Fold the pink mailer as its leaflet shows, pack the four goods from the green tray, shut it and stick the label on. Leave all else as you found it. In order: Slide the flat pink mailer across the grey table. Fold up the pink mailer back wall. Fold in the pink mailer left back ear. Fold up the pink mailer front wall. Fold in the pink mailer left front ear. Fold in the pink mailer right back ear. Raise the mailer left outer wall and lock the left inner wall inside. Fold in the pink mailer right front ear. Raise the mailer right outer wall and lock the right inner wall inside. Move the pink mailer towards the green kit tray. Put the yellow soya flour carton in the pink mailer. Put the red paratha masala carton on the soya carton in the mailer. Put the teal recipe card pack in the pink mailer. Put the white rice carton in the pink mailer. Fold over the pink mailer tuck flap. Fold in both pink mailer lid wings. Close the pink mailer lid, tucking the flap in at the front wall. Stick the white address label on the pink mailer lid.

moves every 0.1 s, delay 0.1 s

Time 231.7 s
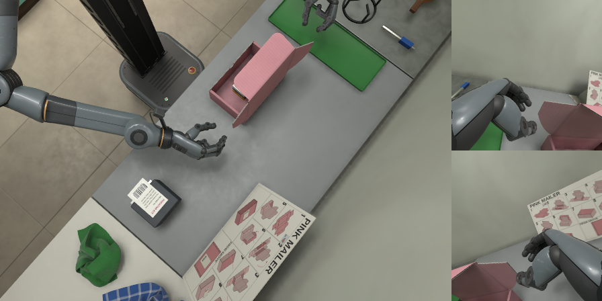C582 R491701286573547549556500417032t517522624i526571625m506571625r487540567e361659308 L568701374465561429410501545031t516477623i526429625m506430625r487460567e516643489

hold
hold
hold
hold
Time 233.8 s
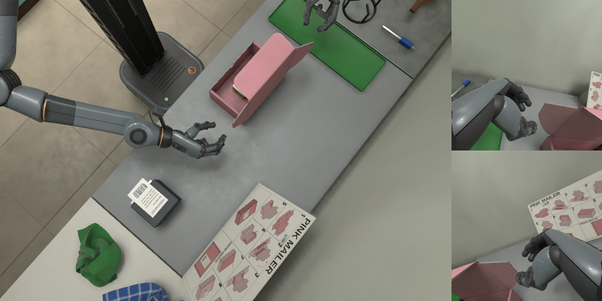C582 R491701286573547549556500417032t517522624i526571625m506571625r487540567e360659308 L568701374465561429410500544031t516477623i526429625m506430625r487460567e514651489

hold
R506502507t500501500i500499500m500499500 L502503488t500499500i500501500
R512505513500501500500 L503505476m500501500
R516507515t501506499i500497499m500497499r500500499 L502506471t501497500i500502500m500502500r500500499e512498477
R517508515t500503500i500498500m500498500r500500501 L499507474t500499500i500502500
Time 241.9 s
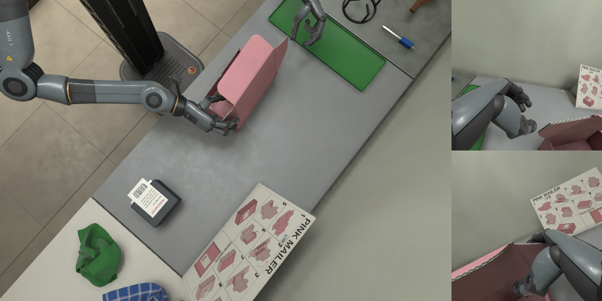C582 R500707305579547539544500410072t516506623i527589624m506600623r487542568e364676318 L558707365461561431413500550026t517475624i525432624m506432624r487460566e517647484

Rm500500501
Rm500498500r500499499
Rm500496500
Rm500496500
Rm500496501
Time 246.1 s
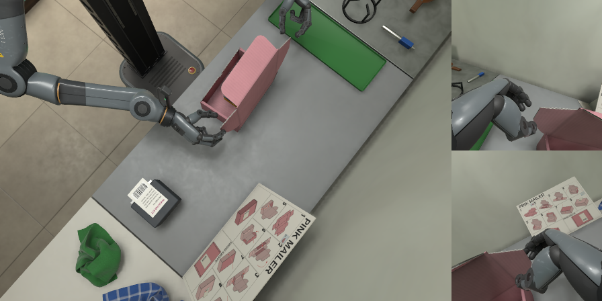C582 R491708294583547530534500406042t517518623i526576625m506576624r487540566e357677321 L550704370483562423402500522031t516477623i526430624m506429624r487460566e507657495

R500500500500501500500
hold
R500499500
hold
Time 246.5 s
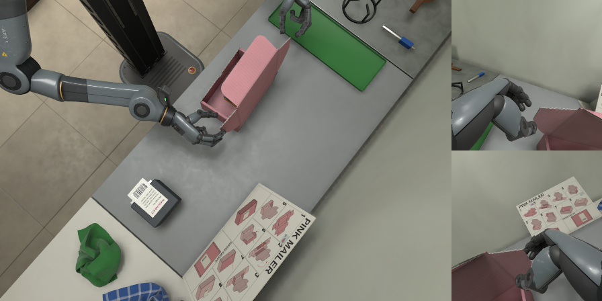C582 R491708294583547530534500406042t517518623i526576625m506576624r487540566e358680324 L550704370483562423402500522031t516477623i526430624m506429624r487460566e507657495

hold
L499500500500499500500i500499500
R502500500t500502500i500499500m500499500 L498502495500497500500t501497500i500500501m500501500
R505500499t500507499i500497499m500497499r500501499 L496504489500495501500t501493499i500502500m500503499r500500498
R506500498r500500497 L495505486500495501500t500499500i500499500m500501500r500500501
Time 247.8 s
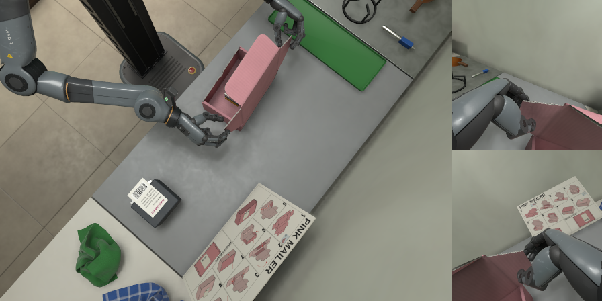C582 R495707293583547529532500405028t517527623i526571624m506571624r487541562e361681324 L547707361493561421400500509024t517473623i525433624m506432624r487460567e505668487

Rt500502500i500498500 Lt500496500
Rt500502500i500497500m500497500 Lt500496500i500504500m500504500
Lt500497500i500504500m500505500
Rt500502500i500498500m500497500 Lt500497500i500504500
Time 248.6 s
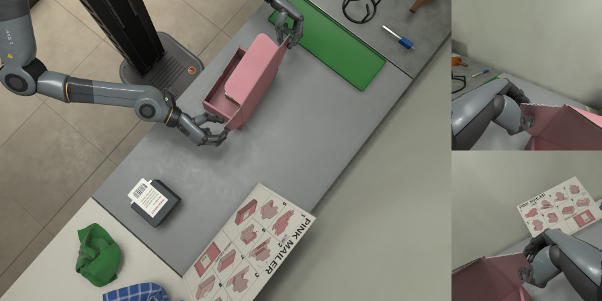C582 R495707293583547529532500405019t517532623i525566624m506567624r487541562e361681324 L547707361493562421400500509008t517466623i524442624m506442625r487460567e505668487

Rt500502499m500497499 Lt500501500i500504500m500499500
Rt500502499i500497499m500497499 Li500505500
Rt500502499m500497499 Lt500496499i500501500m500504499
Rt500501500i500498500 Lt501487496i500504498m500508497r500500497
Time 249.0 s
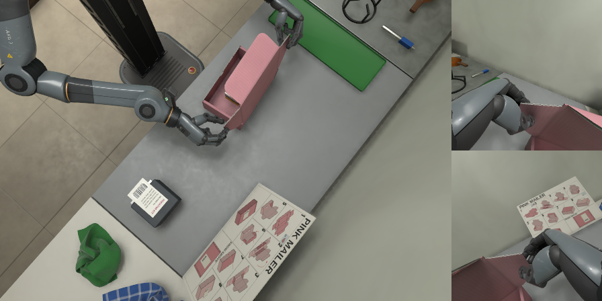C582 R495707293583547529532500405013t517534622i525564624m506565624r487541562e361681324 L547707361493562422400500509006t517466623i524447625m506441625r487460567e505668487

Lt502480493i500506496m500511495
Lt503480492i499507496m500511494r500500497
Rt500501500 Lt503482493r500500497
Rt500503500i500498500m500498500 Lm500511495r500500497
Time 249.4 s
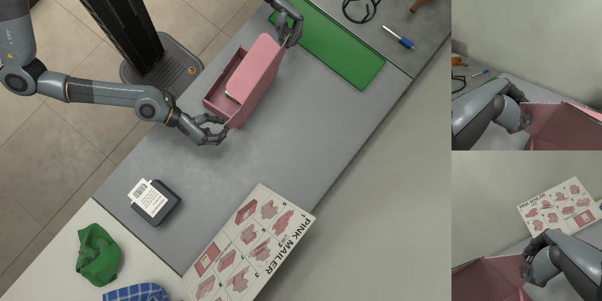C582 R495707293583547529533500405012t517535622i525563624m506563623r487541562e361681324 L547707361493562422400500509000t516462622i524448623m506443624r487460564e505668487

Rt500504499i500497499r500500499 Lr500500497
Rt500505499i500497499m500497499 Lr500500497
Rt500505499i500496499m500496499r500500498
Rt501505499 Lr500499497
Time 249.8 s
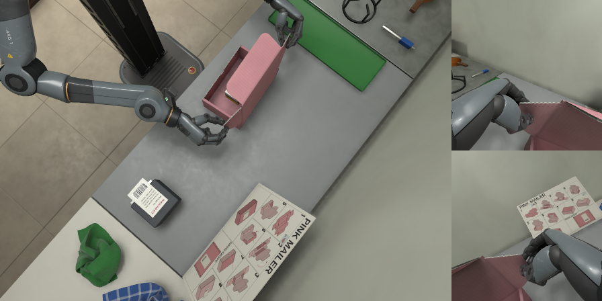C582 R495707293583547529533500405006t517538621i525561624m506561623r487541562e361681324 L547707361493562422400500509000t516462622i524448623m506444624r487460561e505668487

Rt501505498i500496499m500496499
Rt501505498i500496499m500496499r500501499
Rt500505498r500501498 Lr500499499
Rt500505498i500496499m500496499
Rt501507498i500496499m500496499r500501498
Rt501508498i500495499m500495499
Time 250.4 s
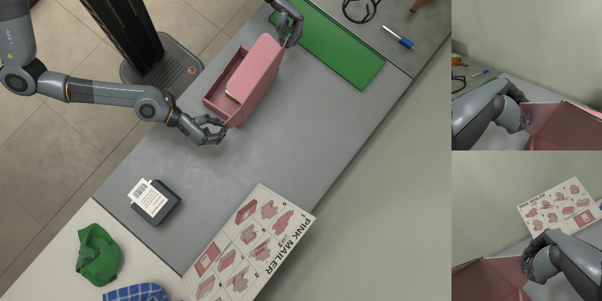C582 R495707293583547529533500405000t518543620i524557623m506558623r487542559e361681324 L547707361493562422400500509000t516462622i524448623m506444624r487458557e505668487

Rt501509497i500495498m500495498r500501498
Rt501508497m500494498 Lt503487495i500505498m500508496r500499499
R501500500t501504499i500496499m500496499 Lt501496499i500502500m500503499r500500499
Rt500502500i500498500m500498500 Lt500501500i500499500m500499500r500501500
R502500499t500501500i500499500m500499500 Lt500501500i500499500m500499500r500501501
R503501499t500501500i500500499m500500499r500500501 Lt500499500i500501500m500501500r500500501
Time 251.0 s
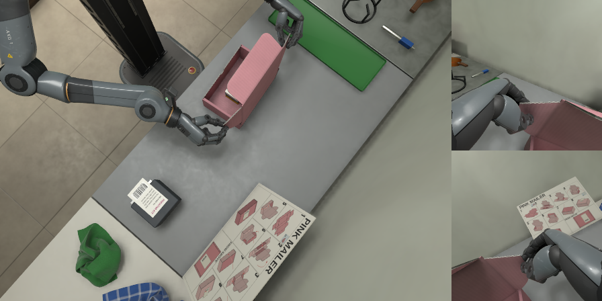C582 R495707292583547528532500405000t518543621i524557624m506557623r486543557e362681323 L547707361493562422400500509001t516463623i524448624m506443625r487458556e505668487

R503501499t500500499i500501499m500501499 Lt500499500i500500499m500500499
R503500500t500501500i500499500m500499500 Lt500502500i500498500m500498500
R503500502500497500500t500500499i500499500m500500501 L501500502500501500500t501510500i501488500m500491499r500501503
R504500504500494500500t500497500i500502500m500503500 L503500504500502500500t501506500i501493501m500496500r500501504
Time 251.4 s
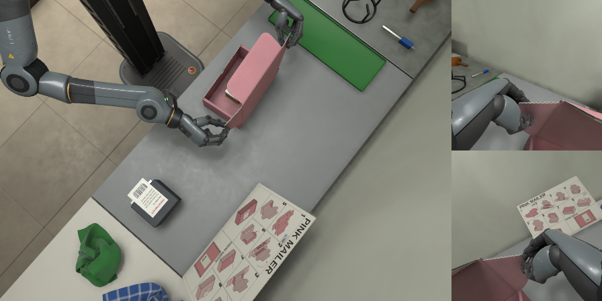C582 R497707292583547529533500406000t517542621i525559624m506558623r486543557e363681323 L547707361492561421400500509004t516464623i524446623m506441625r487458557e505668487

R504500505500493500500t500487501i501510500m500510500r500499503 L504501506500502500500t501508500i501490501m500493500r500501505
R504500506500494500500t500485502i501512501m500512501r500499505 L503501505500502500500t500505501i501493501r500501505
Ri501509501m500512501r500499505 L502500504m500496500r500501505
Ri500502500m500508501r500499505
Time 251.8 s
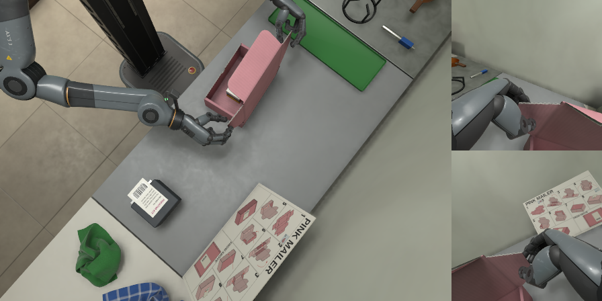C582 R498707294580547536541500409021t517531622i525568624m506568624r487542561e363678319 L548707363490561422401500512023t517473623i525434624m506433624r487460563e506666489

R500499500t500497501i500499500m500503501r500499504 Lr500500502
Rt500503501m500498501r500499504 Lt500495500i500503500m500503500
Rt500505500i500497500m500496500r500499502 Lt500493500i500505500m500505500r500500501
R500500500t500505500i500496500m500494500
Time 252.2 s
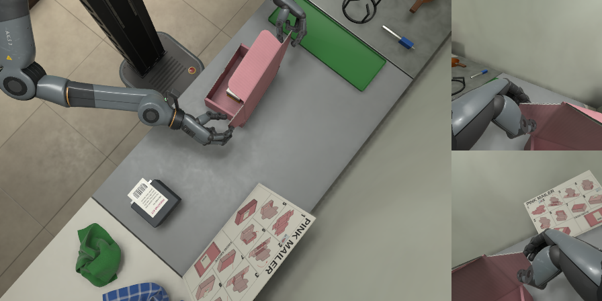C582 R498707294580547536541500409026t517528624i525568624m506572625r487541566e364677319 L548707363490562422401500512023t517473624i525434625m506433624r487460566e506666489

Rt500504500m500494500 Lt500494500i500505500m500505500
Rt500503500i500496500m500495500 Lt500495500i500505500m500505500
Rt500503500i500496500m500500499 Lt500495500i500505500m500505500
Rt500504500i500496500 Lt500495500i500505500m500505500
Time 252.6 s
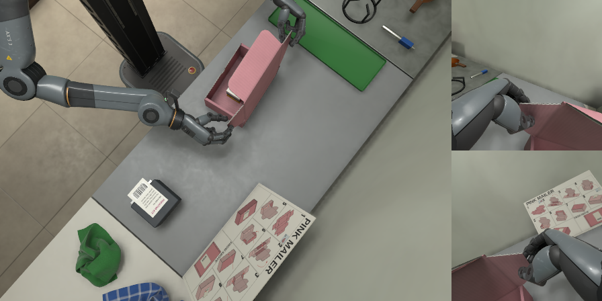C582 R498707294580547536541500409017t517532624i525565624m506566625r487540566e364677319 L548707363490562422401500512011t517466624i525439625m506439624r487460567e506666489

Ri500496500m500502500 Lt500494500i500505500m500505500
Rt499504500i500501500 Lt500500499i499505500m500500499
Rt499504500 Li499506500m500499499
Rt500504500 Lt501490497i500503499m500505498r500500499
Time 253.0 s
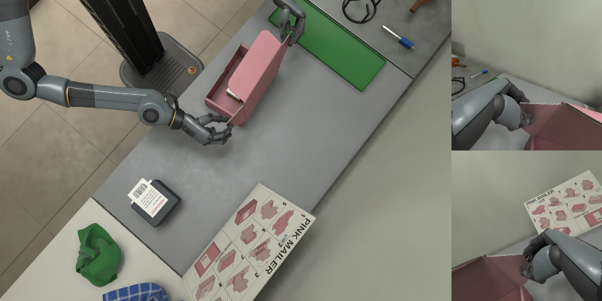C582 R498707294580547536541500409012t517536624i525561625m506568625r487540566e364677319 L548707363490561422401500512004t516463625i524445625m506442625r487460567e506666489

Rt500504500 Lt502482494i500505497m500509497r500500497
Rt501500500m500499500 Lt503476491i499507495m500512495
Rt501505498i500496499m500496499r500500499 Lt503479492r500500497
Rt501511495i499493498m500493497r500500497 Lr500500497
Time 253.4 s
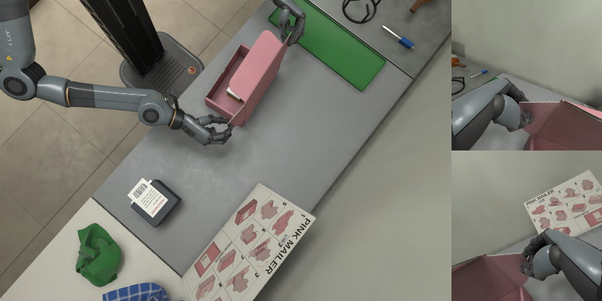C582 R498707294580547536541500409009t517540624i525564625m506568625r487540566e364677319 L548707363490562422401500512000t516460623i524447624m506442625r487460564e506666489

Rt502518492i499490497m500490496 Li499508497r500500497
Ri499492497r500500497 Lr500500497
Rt502512495i499492498m500495499r500500497 Lr500500497
Ri499492497
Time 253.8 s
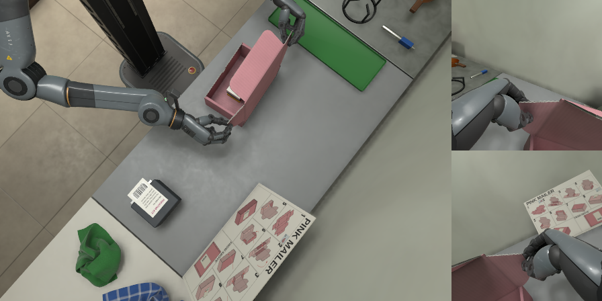C582 R498707294580547536541500409000t517547621i525560624m506562622r487540563e364678319 L548707363490562422401500512000t516460623i524447624m506442624r487460561e506666489

Rt502509496i499493498m500497499r500500497 Lr500499497
Rt501506498i500495499m500499500r500500497
hold
Ri500494498m500498499r500501497
Rt501505498i500495498m500498499r500501499 Lt504481493m500512495r500499499
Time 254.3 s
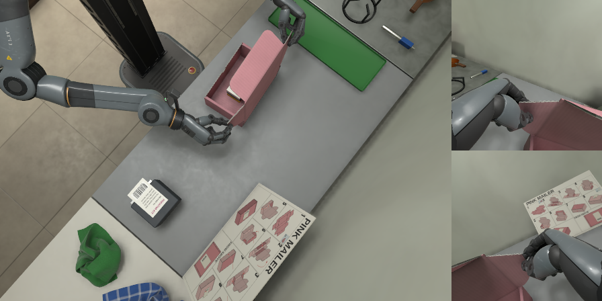C582 R498707294580547536541500409000t517546621i525560624m506562623r487540559e364677319 L548707363490562422401500512000t516460623i524447624m506442624r487459557e506666489

Rt500502499i500498499m500499499r500500501
Rt500499500i500501500m500501500
Rt500499500i500502500m500502500
Rt500498500i500502500m500502500
Rt500497500i500502500m500503500
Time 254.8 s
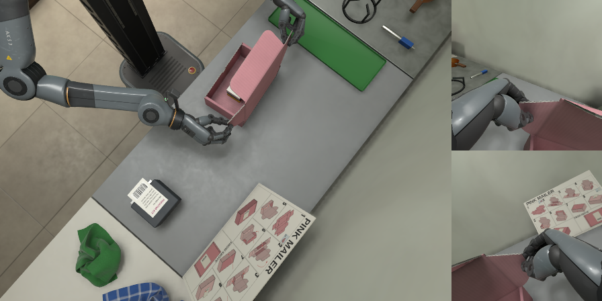C582 R498707294580547536541500409001t517545621i525562624m506563623r487541559e364677319 L548707363490562422401500512000t516460623i524447624m506443625r487458556e506666489

Rt500491501i501506500m500506501r500500501
Rt500484501i501508500m500509501r500499504
Rt500484501m500506501r500500505
Rt500488501i500503500m500502501r500500505
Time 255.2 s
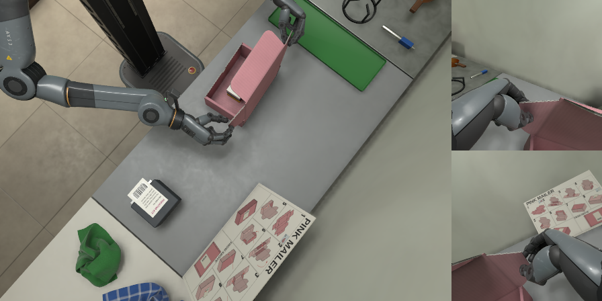C582 R498707294580547536541500409019t517534622i525569624m506571624r487540562e364677319 L548707363490562422401500512000t516460623i524447624m506443625r487458556e506666489

R500500500500499500500t500493501i500500501m500499501r500500504
R503500502m500497501
R506499503i500499500m500498500
R508499504500499500500
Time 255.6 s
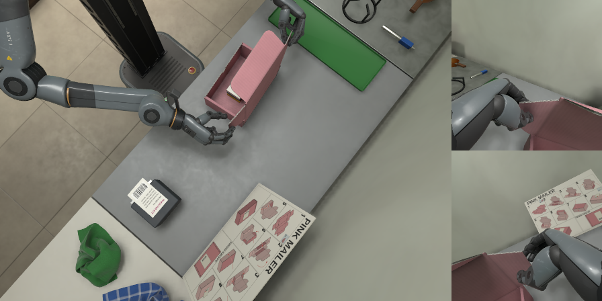C582 R499707295580547537542500409029t517525623i526570625m506571625r487540566e364677319 L548707363490562422401500512000t516460623i524447624m506443625r487458556e506666489

R507499504
R504500502
hold
hold
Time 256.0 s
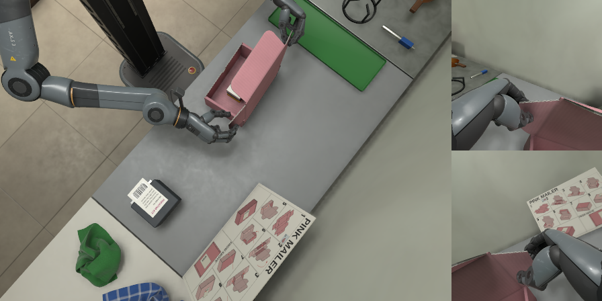C582 R501707296580547538543500410028t517525623i526569624m506569624r487540567e366678318 L548707363490562422401500512000t516460623i524447624m506443625r487458556e506666489

Rt500502500i500498500m500498500
Rt500504500i500496500m500495500
Rt500504500
Rt500504500i500496500m500495500
Rt500503500i500496500m500499500
Rt500503500i500496500m500501500
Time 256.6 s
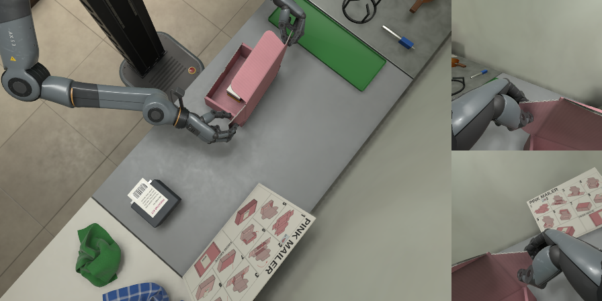C582 R501707296580547538543500410020t517528623i525565624m506565625r487540567e366678318 L548707363490562422401500512000t516460623i524447624m506443625r487458556e506666489

Rt500503500i500496500
Rt500504500i500495500m500501500
Rt500504500i500495500
Rt500504500i500499500
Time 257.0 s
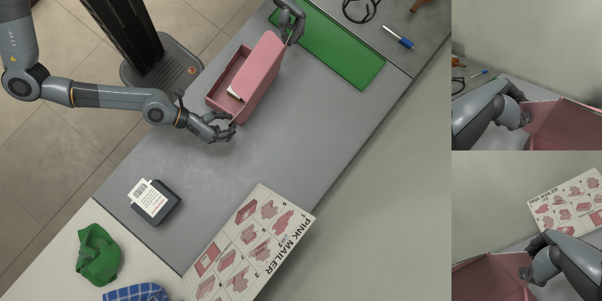C582 R501707296580547538543500410015t517532623i525561625m506566625r487540567e366678318 L548707363490562422401500512000t516460623i524447624m506443625r487458556e506666489

Rt500504500i500501500
Rt500504500
Rt500504500
Rt500504500
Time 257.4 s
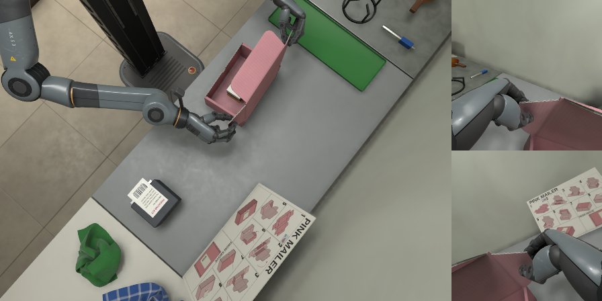C582 R501707296580547538543500410010t517537623i525560625m506566625r487540567e366678318 L548707363490562422401500512000t516460623i524447624m506443625r487458556e506666489

Rt499504500
Rt500501500i500499500m500499500
Rt500504498i500495499m500496499r500500499 Lm500512494r500499500
Rt500501500i500497500m500498500r500501500
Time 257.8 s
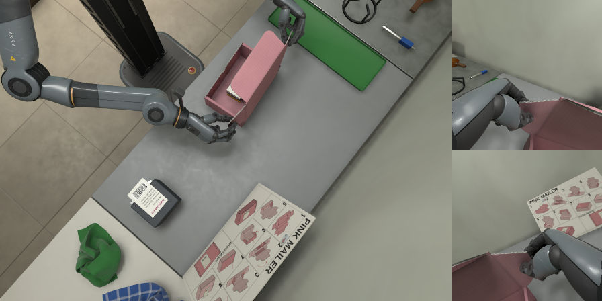C582 R501707296580547538543500410006t517541624i525561625m506566625r487540567e366678318 L548707363490562422401500512000t516460623i524447624m506443625r487458556e506666489

Rt500501500i500499500m500495500
Rt500496501m500496500r500500501
Rm500495500
Rt501506498i500495498m500498498r500500499
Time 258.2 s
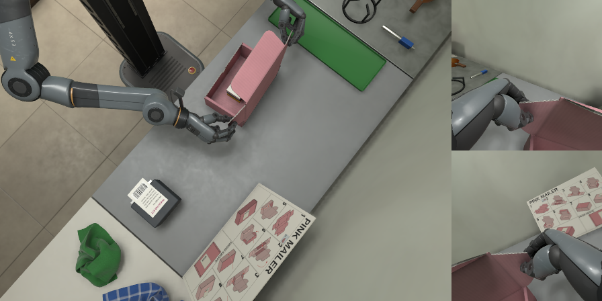C582 R501707296580547538543500410002t517542623i525559625m506562625r487541566e366678318 L548707363490562422401500512000t516460623i524447624m506443625r486457556e506666489

Rt501514495i499492497m500495497r500500497
Rt502516494i499491497m500495497
Rr500500497 Lt503485495i500506498m500509496
Rm500494497r500500497 Lt501495498i500502499m500503498
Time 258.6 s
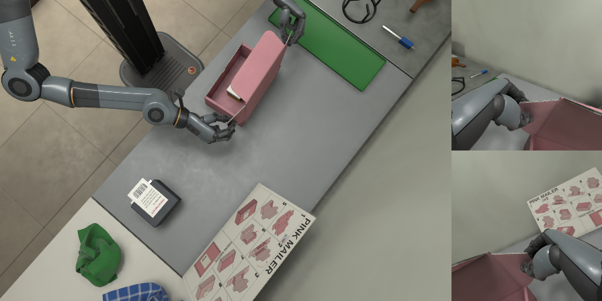C582 R502707296580547538543500410000t517543623i524557624m506560624r487540564e366678318 L548707363490562422401500512000t516460623i524447624m506443625r486457556e506666489

Rr500500497 Lt500501500i500499500m500499500
Rt502513495i499492497r500500497 Lt500501500i500499500m500499500
Rr500500497 Lt500502500i500498500m500498500
Rt502514494 Lt500502500i500498500m500498500
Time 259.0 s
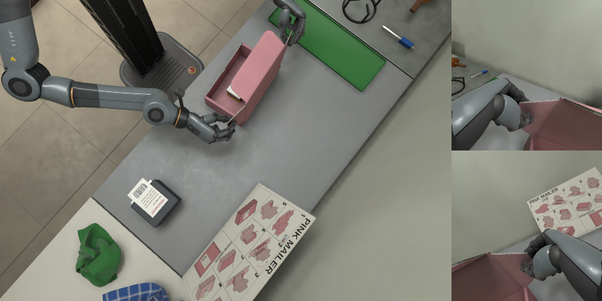C582 R502707296580547538543500410000t517543623i524556624m506560624r487540561e366678318 L548707363490562422401500512001t516462624i524446624m506442625r486457556e506666489

Rt503515494m500493497r500501497 Lt500507500i501494500m500495500r500501502
Ri499491497 Lt500511500i501490501m500490500r500501505
Lt501509500m500492500r500503507
Rt503516494r500501499 Li501494500m500495500r500502507
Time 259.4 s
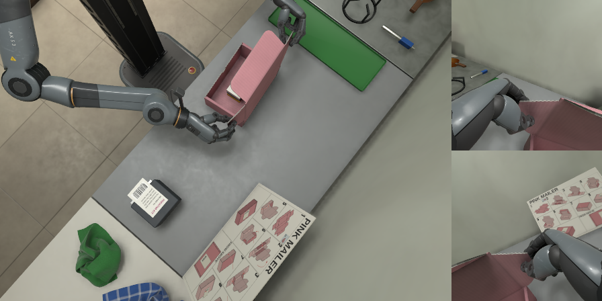C582 R501707296580547538543500410000t517543622i524556624m506560624r487541558e366678318 L548707363490562422401500512009t516466624i525442624m506438625r487458557e506666489

Rt503516493 Li500497500m500501500r500501505
Rt503517493i499491496r500501499 Lr500500503
hold
L501500502r500500501
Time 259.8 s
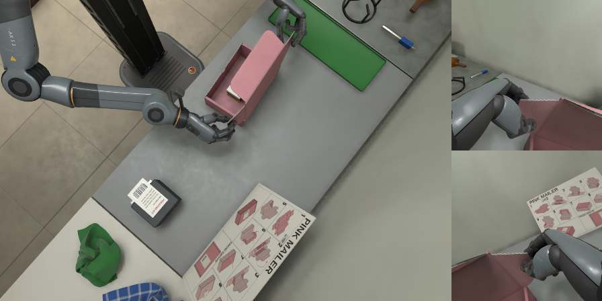C582 R501707296580547538543500410000t517543623i524556624m506560624r486542557e366678318 L548707363490562422401500512023t517473624i525434625m506433625r487460566e506666489

L502500505
L503500507500499500500
L503499506
hold
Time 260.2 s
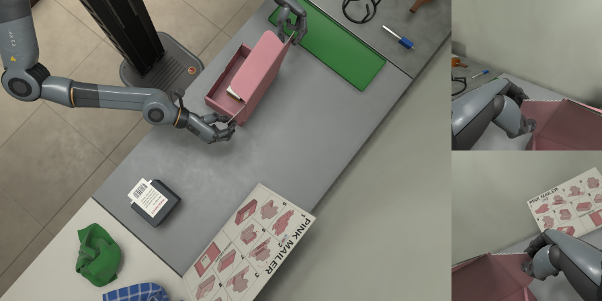C582 R501707296580547538543500410000t517543623i524556624m506560624r486543556e366678318 L549707365491562422401500512023t517473624i525434625m506433625r487460566e505666491

L500500501
Lt500497500i500503500m500503500
Lt500495500i499506500m500505500
Lt500495500m500506500
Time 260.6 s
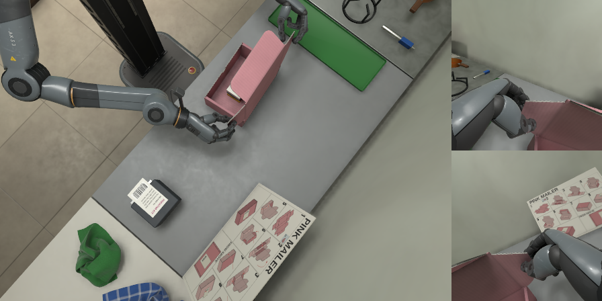C582 R501707296580547538543500410000t517543623i524556624m506560624r486543556e366678318 L550707366491562422401500511022t517473624i525434625m506434625r487460566e505665491

Lt500495500i499506500m500506500
Lt500495500i499506500m500500499
Li499506500
Lt500495500i499506500
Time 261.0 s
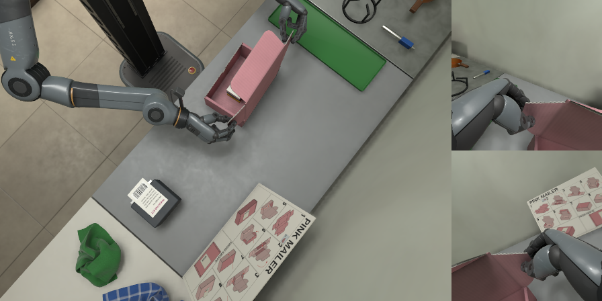C582 R501707296580547538543500410000t517543623i524556624m506560624r486543556e366678318 L550707366491562422401500511009t517466624i524442625m506439625r487460566e505665491

Lt500495500i499506499m500499500
Lt500495500i500502499
Lt500495499
Lt501493497i500506498m500503499
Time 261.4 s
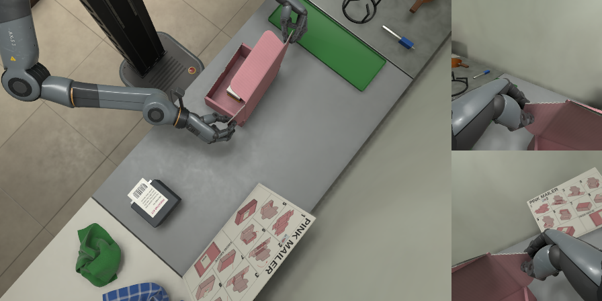C582 R501707296580547538543500410000t516543623i524556624m506560624r486543556e366678318 L550707366491561422401500511004t517462624i524446625m506437624r487460566e505665491

Lt501487495i499511497m500506498r500500497
Lt502482492i499515495m500509496
Lr500500497
Lt503481492i499514494r500500497
